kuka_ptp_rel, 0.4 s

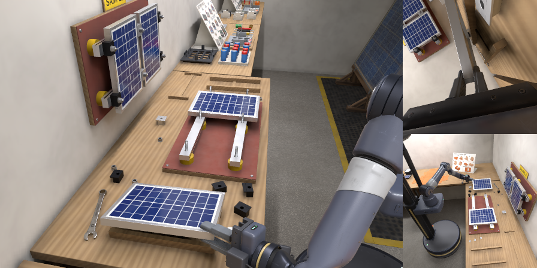R joints -57 76 55 93 -80 -126, 569 386 82, 88 -45 -14, -2 26 -97, 18. Torso joints 532. Base. Camera 496 846 604, 16 -84 -52, -98 -19 1

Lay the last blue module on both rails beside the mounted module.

PTP_REL {A1 0.27, A2 -0.16, A3 1.98, A4 -2.77, A5 -2.66, A6 -3.03}
GRIP(0.0)
